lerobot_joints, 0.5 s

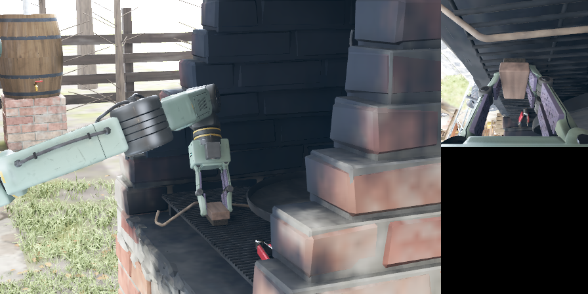R joints -27 109 -97 78 -81 111 -27, 531 457 887, 27 -35 -90, 79 62 0, 39. Torso joints 577. Camera 1181 -916 1332, -41 89 -20, 91 42 -1
{"j1.pos": -26.8, "j2.pos": 109.3, "j3.pos": -97.0, "j4.pos": 78.2, "j5.pos": -81.0, "j6.pos": 111.3, "j7.pos": -26.8, "grip.pos": 33, "t1.pos": 577.1}

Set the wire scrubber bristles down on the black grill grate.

{"j1.pos": -26.7, "j2.pos": 109.2, "j3.pos": -97.1, "j4.pos": 78.5, "j5.pos": -81.1, "j6.pos": 111.0, "j7.pos": -26.6, "grip.pos": 47, "t1.pos": 576.9}
